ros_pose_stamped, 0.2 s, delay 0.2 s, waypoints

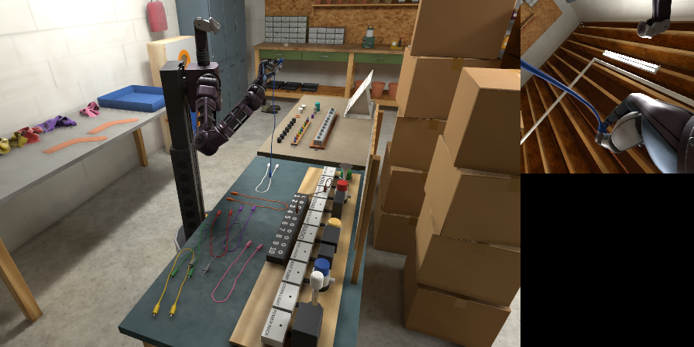R 385 -308 577, 89 13 44, -39 72 58, 3, tips 13 28 105, 14 50 106, 5 37 54, -8 36 48, -18 34 44. Base. Camera 190 -1668 838, 7 86 -50, 100 -9 -2
pose: {position: {x: 0.3846, y: -0.3083, z: 0.5771}, orientation: {x: 0.147, y: 0.511, z: 0.348, w: 0.773}}
gripper: {position: 0.0027}
thumb: {thumb_x: 0.0134, thumb_y: 0.0284, thumb_z: 0.1045}
index: {index_x: 0.0137, index_y: 0.0501, index_z: 0.1063}
middle: {middle_x: 0.0054, middle_y: 0.0373, middle_z: 0.0543}
ring: {ring_x: -0.0083, ring_y: 0.0359, ring_z: 0.0480}
little: {little_x: -0.0179, little_y: 0.0343, little_z: 0.0438}
base: {forward: 0.0000, left: 0.0000, turn_left: 0.000}

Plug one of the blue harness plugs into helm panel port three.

pose: {position: {x: 0.4026, y: -0.3150, z: 0.5497}, orientation: {x: 0.265, y: 0.548, z: 0.392, w: 0.690}}
gripper: {position: 0.0007}
thumb: {thumb_x: 0.0147, thumb_y: 0.0373, thumb_z: 0.1018}
index: {index_x: 0.0141, index_y: 0.0415, index_z: 0.1039}
middle: {middle_x: 0.0054, middle_y: 0.0373, middle_z: 0.0544}
ring: {ring_x: -0.0084, ring_y: 0.0360, ring_z: 0.0478}
little: {little_x: -0.0180, little_y: 0.0344, little_z: 0.0435}
base: {forward: 0.0003, left: 0.0008, turn_left: 0.000}
